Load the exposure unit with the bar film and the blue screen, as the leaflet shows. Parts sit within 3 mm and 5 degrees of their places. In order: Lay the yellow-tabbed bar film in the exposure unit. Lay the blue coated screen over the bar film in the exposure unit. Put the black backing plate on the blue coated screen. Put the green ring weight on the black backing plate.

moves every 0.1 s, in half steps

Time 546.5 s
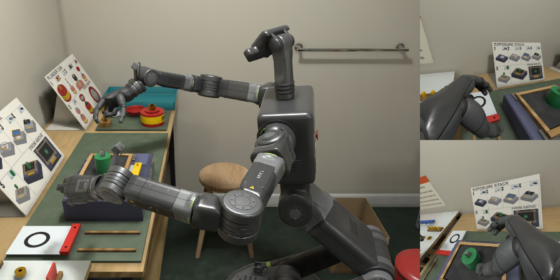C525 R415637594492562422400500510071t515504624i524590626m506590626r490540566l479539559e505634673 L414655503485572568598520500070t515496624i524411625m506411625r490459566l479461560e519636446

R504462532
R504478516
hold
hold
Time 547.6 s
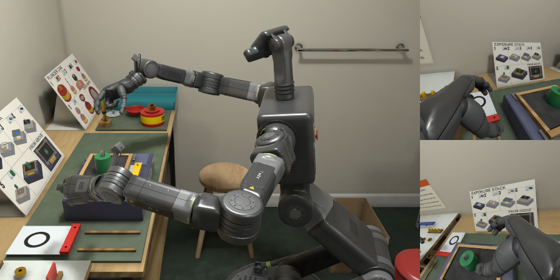C525 R415632598492562422400500510071t515504624i524590626m506590626r490540566l479539559e506632674 L414655503485572568598520500070t515496624i524411625m506411625r490459566l479461560e519636446

hold
hold
hold
hold
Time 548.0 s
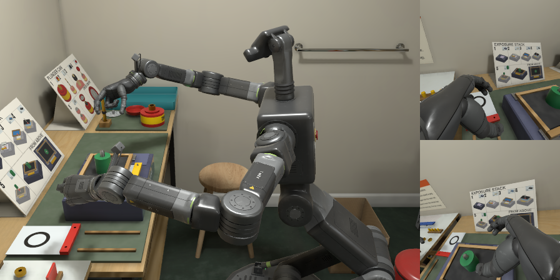C525 R415632598492562422400500510071t515504624i524590626m506590626r490540566l479539559e506632674 L414655503485572568598520500070t515496624i524411625m506411625r490459566l479461560e519636446

hold
hold
hold
hold
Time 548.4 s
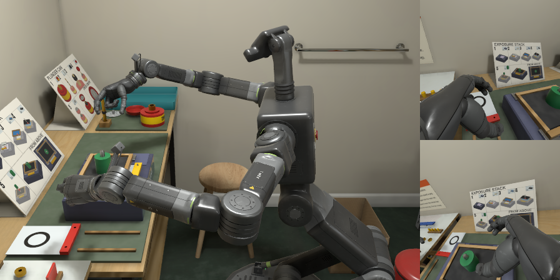C525 R415632598492562422400500510071t515504624i524590626m506590626r490540566l479539559e506632674 L414655503485572568598520500070t515496624i524411625m506411625r490459566l479461560e519636446

done
